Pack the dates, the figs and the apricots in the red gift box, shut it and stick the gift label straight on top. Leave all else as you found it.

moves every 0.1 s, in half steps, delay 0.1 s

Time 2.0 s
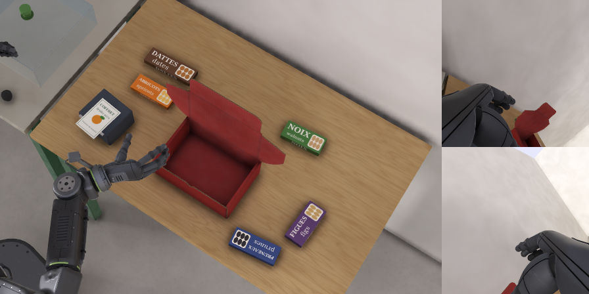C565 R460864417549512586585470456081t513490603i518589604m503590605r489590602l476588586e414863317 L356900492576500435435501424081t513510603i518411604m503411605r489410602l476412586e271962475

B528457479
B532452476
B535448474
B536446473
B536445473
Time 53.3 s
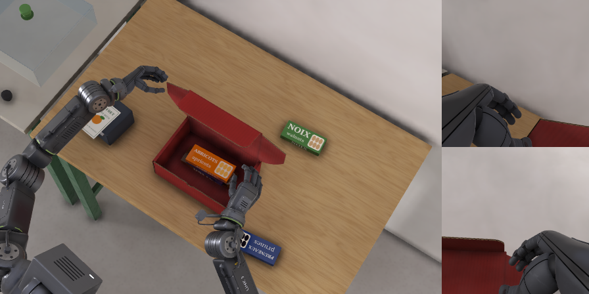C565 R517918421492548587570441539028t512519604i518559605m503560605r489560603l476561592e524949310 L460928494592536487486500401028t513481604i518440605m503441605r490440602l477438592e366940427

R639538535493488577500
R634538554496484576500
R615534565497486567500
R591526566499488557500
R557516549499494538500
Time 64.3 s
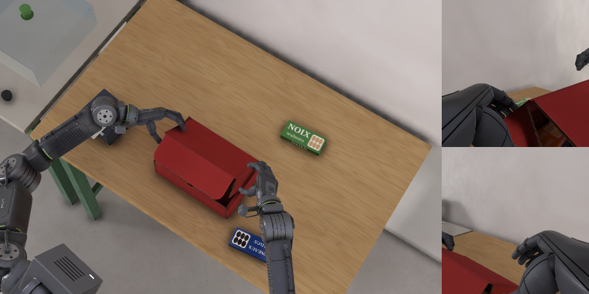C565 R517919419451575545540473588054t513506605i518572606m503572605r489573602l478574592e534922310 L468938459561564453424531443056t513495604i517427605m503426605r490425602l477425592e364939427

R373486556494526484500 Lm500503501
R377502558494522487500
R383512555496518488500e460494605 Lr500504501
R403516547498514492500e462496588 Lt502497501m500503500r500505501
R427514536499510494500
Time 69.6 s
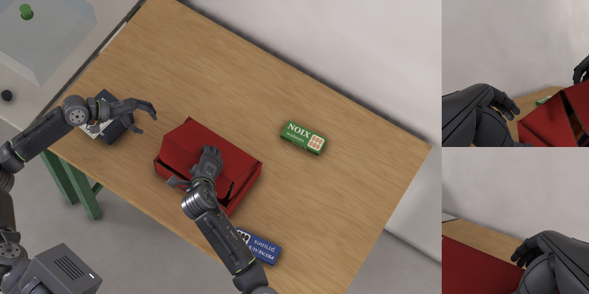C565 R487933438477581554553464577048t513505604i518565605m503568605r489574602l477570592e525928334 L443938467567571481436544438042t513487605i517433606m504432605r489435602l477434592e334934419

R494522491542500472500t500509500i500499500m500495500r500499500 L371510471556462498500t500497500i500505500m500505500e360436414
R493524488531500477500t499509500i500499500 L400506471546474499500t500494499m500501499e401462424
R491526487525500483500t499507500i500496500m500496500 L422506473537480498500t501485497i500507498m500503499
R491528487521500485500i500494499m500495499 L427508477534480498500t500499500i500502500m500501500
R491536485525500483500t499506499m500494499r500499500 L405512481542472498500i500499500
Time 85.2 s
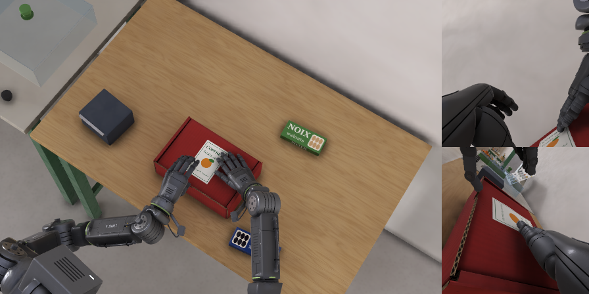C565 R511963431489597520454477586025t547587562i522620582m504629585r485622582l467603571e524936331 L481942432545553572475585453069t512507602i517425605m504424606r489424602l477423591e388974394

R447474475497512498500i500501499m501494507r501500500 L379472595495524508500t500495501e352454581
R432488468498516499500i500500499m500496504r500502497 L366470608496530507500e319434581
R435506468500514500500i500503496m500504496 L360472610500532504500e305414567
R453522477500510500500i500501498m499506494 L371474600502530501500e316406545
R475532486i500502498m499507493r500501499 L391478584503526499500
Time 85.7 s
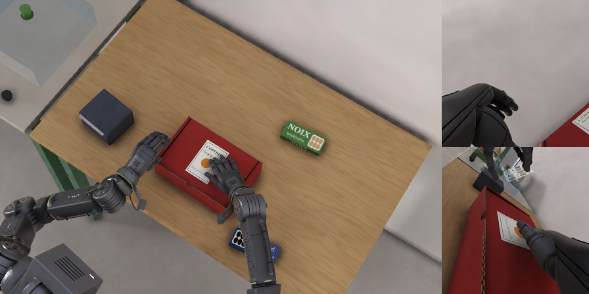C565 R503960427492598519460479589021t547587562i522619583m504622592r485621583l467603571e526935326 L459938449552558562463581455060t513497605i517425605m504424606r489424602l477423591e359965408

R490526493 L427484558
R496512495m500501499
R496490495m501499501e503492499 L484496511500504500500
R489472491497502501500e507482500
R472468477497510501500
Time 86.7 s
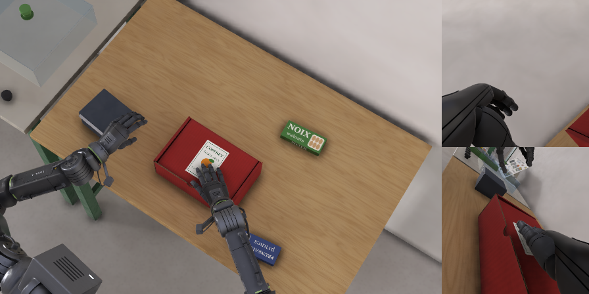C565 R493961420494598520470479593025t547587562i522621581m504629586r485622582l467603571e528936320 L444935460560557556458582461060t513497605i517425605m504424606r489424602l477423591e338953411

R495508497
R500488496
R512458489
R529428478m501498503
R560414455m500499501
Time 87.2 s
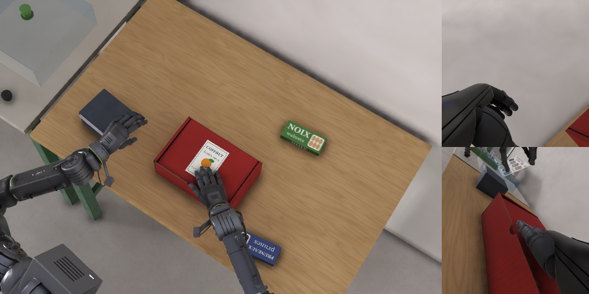C565 R493962419494598520471479593025t547587562i522621581m503629585r485622582l467603571e528937319 L444935460560557556458582461060t513497605i517425605m504424606r489424602l477423591e338953411

R588418433
R614430416m500500499
R622440407m500501499
R616450413
R598460425
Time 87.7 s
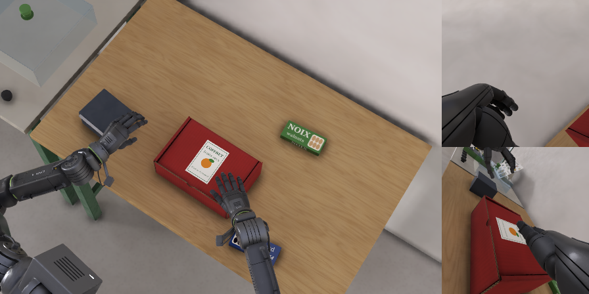C565 R510947407494598520471479593025t547587562i522621581m504628586r485622582l467603571e533928306 L444935460560557556458582461060t513497605i517425605m504424606r489424602l477423591e338953411

R566474450
hold
hold
hold
hold
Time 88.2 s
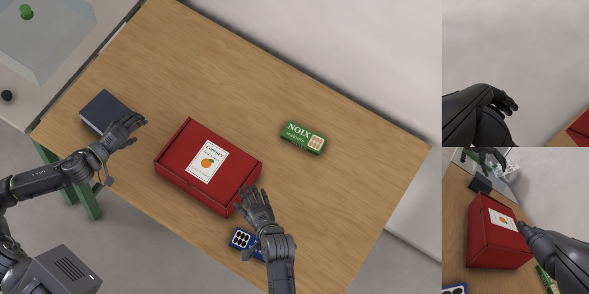C565 R523942398494598520471479593025t547587562i522621581m504629585r485622582l467603571e534925297 L444935460560557556458582461060t513497605i517425605m504424606r489424602l477423591e338953411

hold
hold
R498498499
L501500498
hold
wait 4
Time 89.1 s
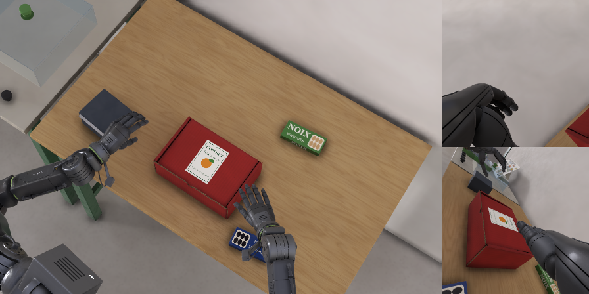C565 R523942398494598520471479593025t547587562i522621581m504629585r485622582l467603571e534925297 L445935460560557556458582461060t513497605i517425605m504424606r489424602l477423591e339953411

hold
hold
hold
hold
hold
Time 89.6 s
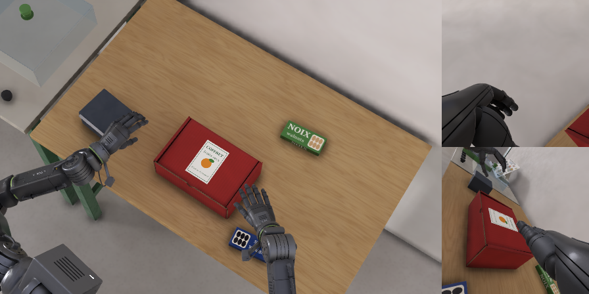C565 R523942398494598520471479593025t547587562i522621581m504629585r485622582l467603571e534925297 L445935460560557556458582461060t513497605i517425605m504424606r489424602l477423591e339953411

done
